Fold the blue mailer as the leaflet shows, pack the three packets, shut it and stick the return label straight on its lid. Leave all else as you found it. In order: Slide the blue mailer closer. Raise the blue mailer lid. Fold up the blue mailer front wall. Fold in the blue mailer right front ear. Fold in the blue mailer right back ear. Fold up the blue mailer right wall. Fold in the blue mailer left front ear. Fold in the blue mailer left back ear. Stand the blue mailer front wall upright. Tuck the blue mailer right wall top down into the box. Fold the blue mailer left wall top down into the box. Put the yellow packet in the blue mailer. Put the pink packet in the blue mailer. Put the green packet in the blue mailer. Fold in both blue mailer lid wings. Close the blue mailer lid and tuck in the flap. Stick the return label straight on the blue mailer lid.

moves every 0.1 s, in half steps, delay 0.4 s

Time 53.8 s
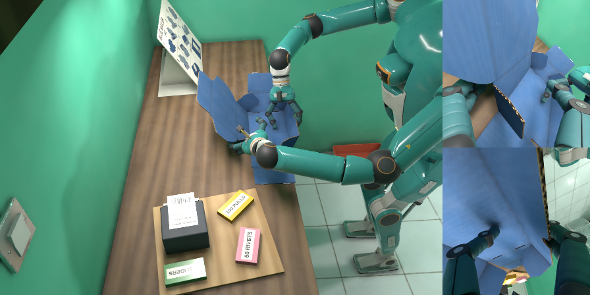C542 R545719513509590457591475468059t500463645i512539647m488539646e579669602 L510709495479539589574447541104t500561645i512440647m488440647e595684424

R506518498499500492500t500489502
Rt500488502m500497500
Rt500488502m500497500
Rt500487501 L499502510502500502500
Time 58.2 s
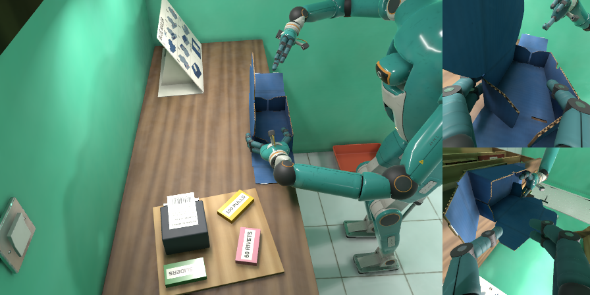C542 R541681563458534416517412456045t500468645i512530647m488531647e627672651 L527712494488521597598489515103t500561646i512440647m488442647e607696421

R485568439491498485500e473540464 Lm500503500
R494542399e476532468 Lt500501500m500502500
R499504410496500502500e484522477
R501480440488500505500e491520481
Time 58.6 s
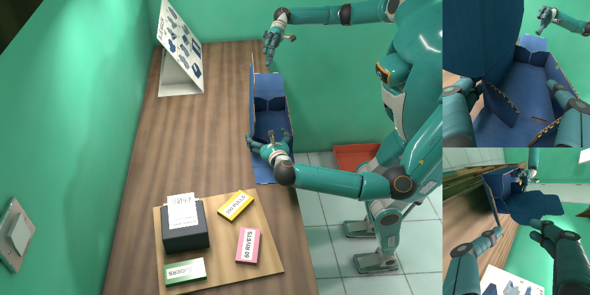C542 R534692579469526409494403475045t500468645i512530647m488530647e626683645 L527712494488521597598488515102t500560646i512440647m488442647e607696421

R500468454483502507500 Lm500501500
R500474452484500505500
R500480446484500505500
R500488448481500507500
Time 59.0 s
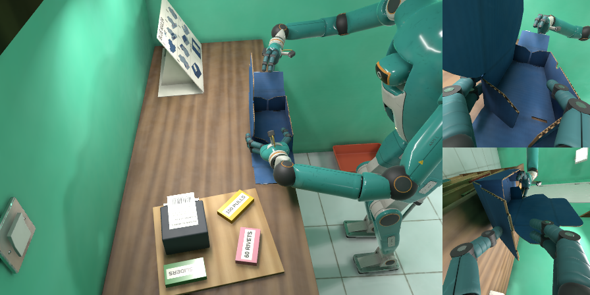C542 R534695563470523407493403478045t500468645i512530647m488530647e623687641 L527712494488521597598488515103t500561646i512440647m488441647e607696421

R500512470471496508500 Lt500499500
R500534494465494509500
R496548504477496506500 Lm500501500
R492552501t500500501
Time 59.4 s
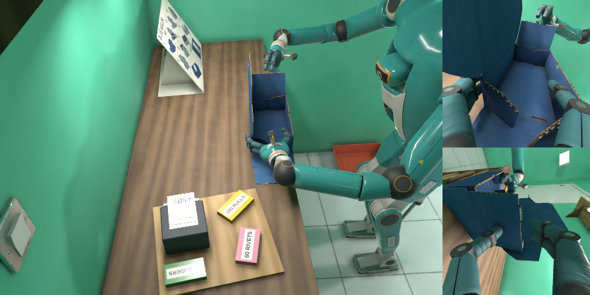C542 R534689552469510405497400491045t500468645i512530647m488530647e621693636 L527712494488521597598488515105t500562645i512440647m488440647e607696421

R492542501504498500500
R496532502510498497500e493492508
R496518504e495490514
R498506502 Lm500503501
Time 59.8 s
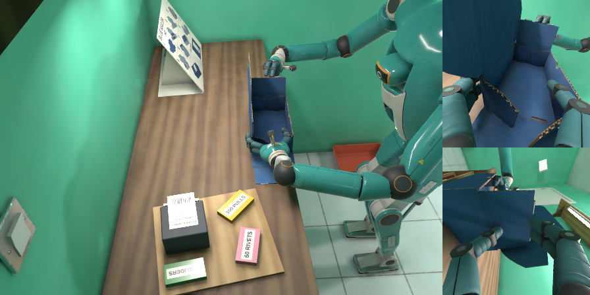C542 R533696550472491405502400509045t500468645i512530647m488530647e623705624 L527712494488521597598488515104t500561645i512440647m488440646e607696421

hold
Ri500501500
R498500498504500498500
R499500492523496494500
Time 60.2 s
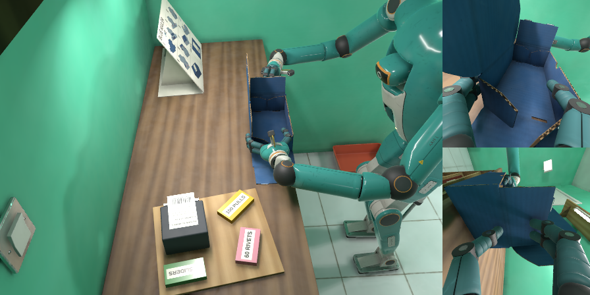C542 R533702551472495404501400505045t500469646i512530647m488530647e622704623 L527712494488521597598488515105t500561645i512440647m488439646e607696421

R497502486539492489500
R495504484547488488500 Lm500504501
R495506484549488488500
R495508484551488490500
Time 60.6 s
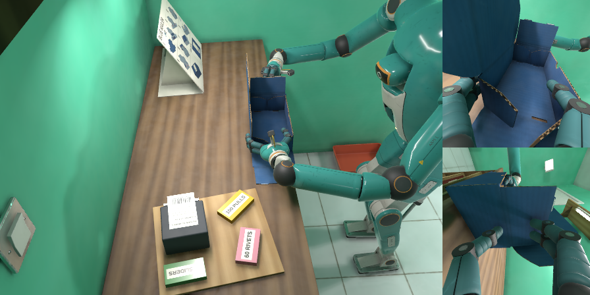C542 R533702550473498404500400502045t500469646i512531647m488530647e622704624 L527712494488521597598488515105t500561645i512440647m488439647e607696421

R495512484551486490500i500499500
R495514484551486492500t500500499e436426493
R497516484553488492500i500496499
R497516484555488494500i500495499 Lt500499501
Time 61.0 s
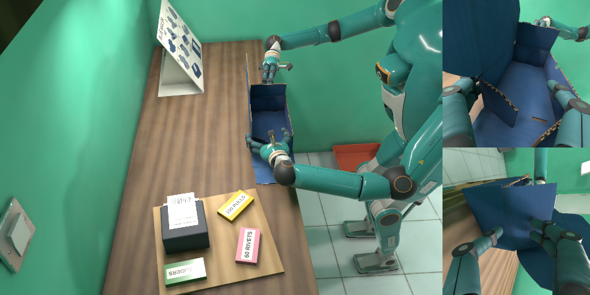C542 R532703547482534408493406467046t500469646i512532647m488530647e612690632 L527712494488521597598488515104t500561645i512440647m488439647e607696421

R499518482555486494500i500495499
R499516482556488496500i500497500
R499518484556492496500 Lm500505500
R501520484558496497500
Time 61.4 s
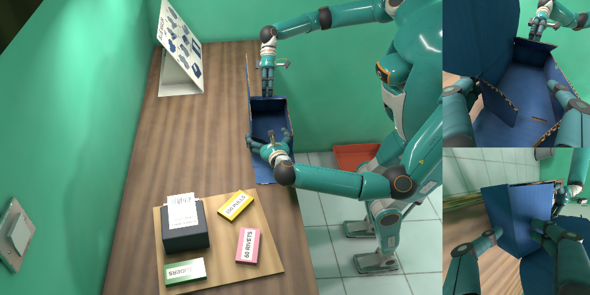C542 R532707544493567426493426433046t500469645i512532646m488531647e599675631 L527712494488521597598488515105t500561645i512440647m488439647e607696421

R501522484560498499500 L502516500t500499500
R499522486560498499500m500499500
R499520488554500498500t500504500i500500501m500499500 Lm500505501
R500514496532500499500m500501500
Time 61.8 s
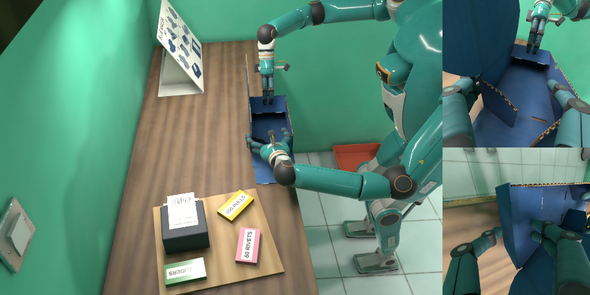C542 R532711541500591459498459409045t500469645i512530646m488531646e586664620 L528712494488522597598488515105t500561646i512440647m488439646e607696421

R500512504t500504500i500501500
R499514508502500500500t500504500
R500514506t500504500 Lt500498500
R500512504t500504500
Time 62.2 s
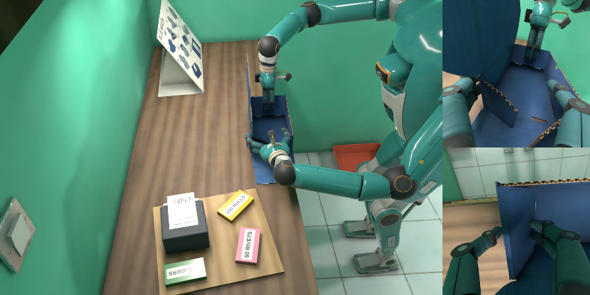C542 R532715539500600499499499400043t500470645i512530646m488531647e576657603 L528712494488522597598488515105t500561646i512440647m488440646e607696421

R500510506t500504500
R500506506498500500500t500504500i500500501
R500504506494500500500t500504500
R500502506492500499500t500504500
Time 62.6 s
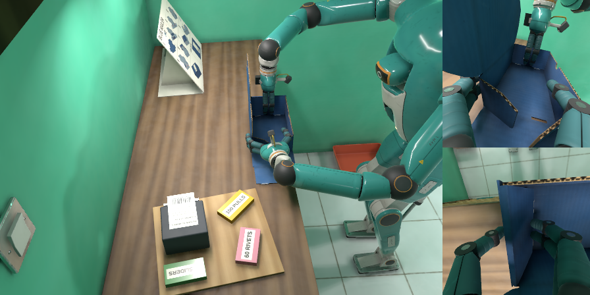C542 R532717541500600501498501400040t500475645i512531646m488532646e576658601 L528712494488522597598488515104t500561645i512440647m488440646e607696421

R499500508492500501500t500504500
R500498506492500501500t500504500i500499499 Lt500500501m500505502
R498498506488500501500t500504500
R498498506486500499500t500504500
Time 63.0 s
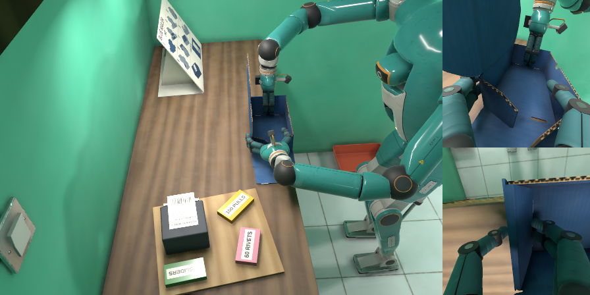C542 R532718542501600498498498400036t500480645i512532647m488533647e577659603 L528712494488522597598488515104t500561645i512440647m488440646e607696421

R500498506486500499500t500504501i500499500m500499500
R498498504486500501500t500504500i500499500
R500500504488500501500t500501500i500498500m500497500 Lt500498500m500505500
R500500502492500499500t500509495i500490498m500490498
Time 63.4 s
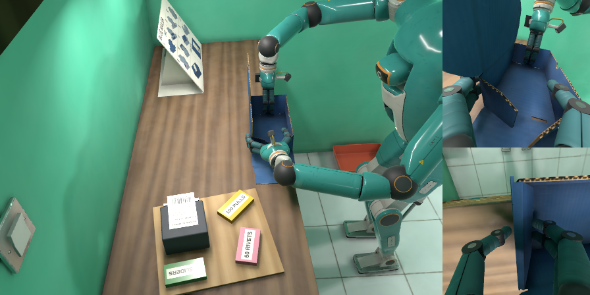C542 R532718543500599490498490401032t500484645i512533647m488533647e579660608 L528712494488522597598488515105t500562646i512440647m488440647e607696421

Rt500517490i500482496m500482496
Rt500523486i500477494m500477494
Rt500518489i500483495m500483495 Lm500504500
Rt500518491i500487496m500487496
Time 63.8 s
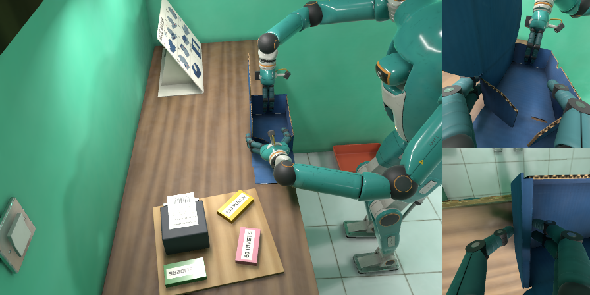C542 R532717544500598480499480402028t500488645i512533647m488533647e581661612 L528712494488522597598488515104t500561646i512440647m488441647e607696421

Rt500517492i500488497
hold
Rt500517491i500486496m500486496
Rt500517490 Lm500504501
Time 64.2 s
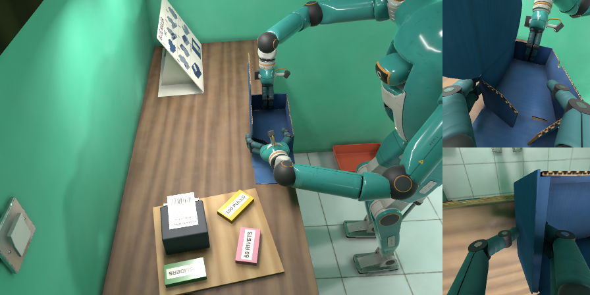C542 R532717545500598480498480402004t500499640i512519644m488519644e581661613 L528712494488522597598488515104t500561645i512440647m488441646e607696421

hold
R501500492500500500500 Lm500503501
R501502490510500501500
R501504486520500500500e481482466
R501504484526500498500 Lt500498501
R501504484526498498500
R501504488518498499500
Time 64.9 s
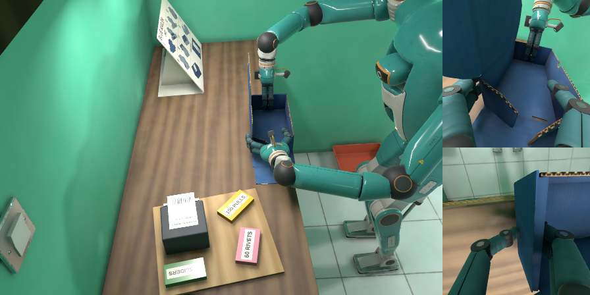C542 R532717545500599483498483401003t500499641i512519645m488519645e581661612 L528712494488522597598488515104t500561645i512440647m488440647e607696421

Rt500515491i500490496m500489496
Rt500506497i500496499m500496499 Lm500502500
Rt500500499i500501500m500501500
Rt500499499i500502500m500502500 Lm500501500
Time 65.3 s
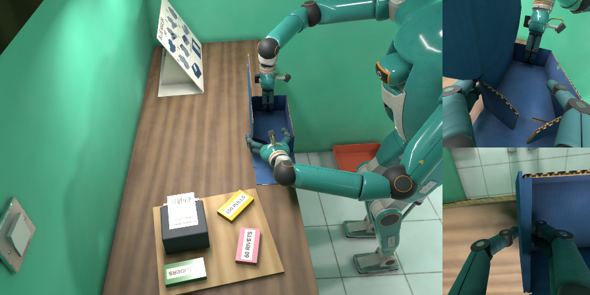C542 R532718544501600499498499400004t500498642i512518645m488518645e577658605 L528712494488522597598488515104t500561646i512440647m488441647e607696421

Rt500498499i500504500m500504500 Lt500498500
Rt500497499i500504500m500505500
Rt500487501i500506501m500506501 Lm500501500
Rt500484501i500506501m500506501 Lt500499500
